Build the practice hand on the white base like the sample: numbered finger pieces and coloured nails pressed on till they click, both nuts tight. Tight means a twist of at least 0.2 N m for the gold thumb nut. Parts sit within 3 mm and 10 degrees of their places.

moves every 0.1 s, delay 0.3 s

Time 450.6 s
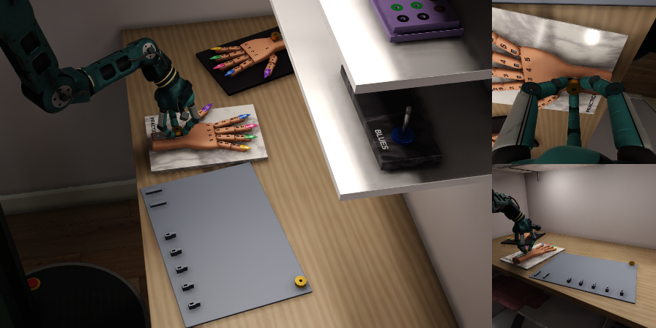C546 R460829600500600501408500539023t500480653i517510652m483510653e401755560

R501499502500555501500
R502499501500555501500
R502499501500555500500
R502499501500554500500
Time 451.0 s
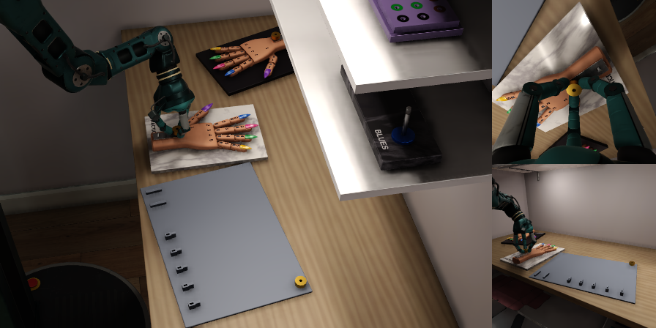C546 R459829599501600500466500594020t500483652i515509652m483510652e413750571

R502499501501555500500
R502499500501555500500
R502499500501555500500
R502499500501555500500
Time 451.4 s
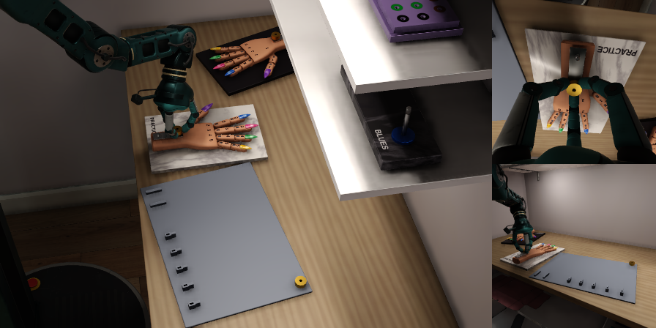C546 R459829600500600499545501589020t500483652i515509652m484509652e424743576

R502499500501556500500
R502499499502556500500
R502499499502556500500
R502499499501556500500
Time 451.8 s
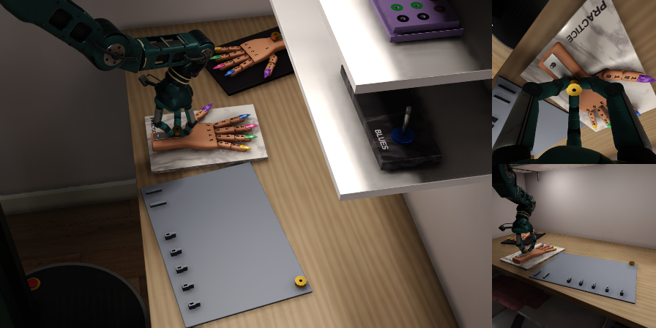C546 R459829600500600499592500538020t500483652i515509652m484509652e427743572

R502499499501555499500
R501499499501555499500
R501499499501556499500
R501499499501556499500
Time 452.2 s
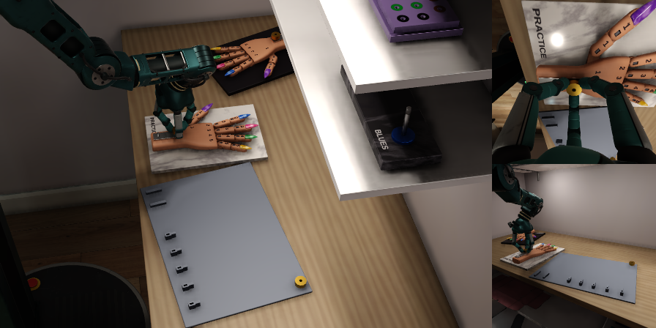C546 R460829600499600499586500449020t500482652i515509652m484509652e419750560

R500499499501556499500
R500499499501552499500
R500499499502533499500
Ri488493494m513492493
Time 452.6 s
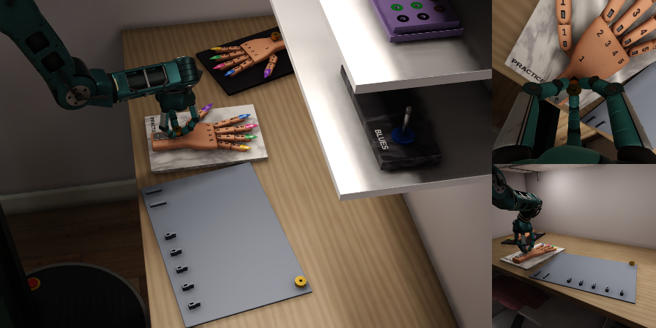C546 R460829600499600499521499402020t500482652i515509652m484509652e405756553

hold
R500499500500501499500
hold
hold
